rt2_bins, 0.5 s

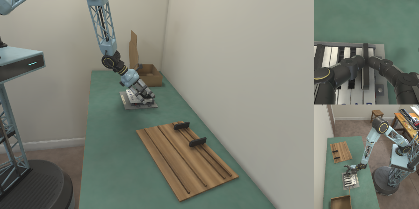R 661 413 79, 64 26 -72, 45 -89 8, 3, tips 0 -15 175, 30 98 175, 0 11 177, -30 95 177. Base. Camera 879 -593 555, -12 87 -47, 98 18 10

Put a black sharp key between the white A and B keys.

0 129 128 121 136 112 128 255 128 128 128 128 128 128 128 128 128 128 128 128 128 128 128
